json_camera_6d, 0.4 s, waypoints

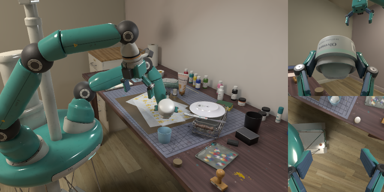R -18 -9 833, 15 80 58, 82 23 -52, 95. L 104 59 1054, -9 -10 -99, -99 -7 10, 74. Camera 1443, -1 -91 -41
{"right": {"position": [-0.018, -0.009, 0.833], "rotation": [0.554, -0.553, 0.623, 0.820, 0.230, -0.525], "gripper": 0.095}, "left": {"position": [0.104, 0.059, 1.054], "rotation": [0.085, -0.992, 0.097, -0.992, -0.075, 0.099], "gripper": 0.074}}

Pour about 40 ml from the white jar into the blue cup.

{"right": {"position": [-0.018, -0.009, 0.833], "rotation": [0.554, -0.553, 0.622, 0.819, 0.229, -0.525], "gripper": 0.095}, "left": {"position": [0.106, 0.059, 1.054], "rotation": [0.107, -0.990, 0.096, -0.991, -0.099, 0.088], "gripper": 0.065}}
